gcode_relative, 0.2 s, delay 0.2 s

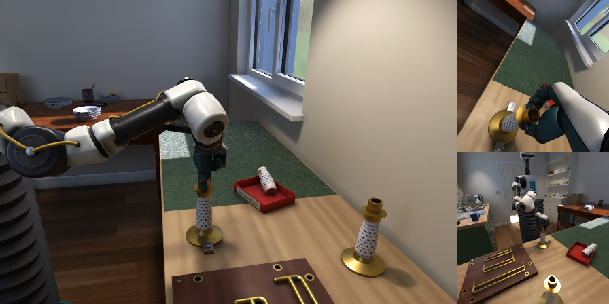R 544 -366 164, 0 0 -100, 51 86 0, 22, tips 14 29 124, 25 65 126, 7 66 125, -10 40 63, -21 39 57. Base. Camera 240 -1007 526, 47 80 -37, 87 -49 2

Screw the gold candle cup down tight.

G91 G1 X-0.7 Y0.5 Z-0.1 A0.1 B0.2 C-22.3 S6.8
M100 (thumb) 0.8 2.7 -1.0
M100 (index) -0.3 -1.1 -0.1
M100 (ring) 0.2 0.8 -2.6
M100 (little) -0.6 0.1 -1.5
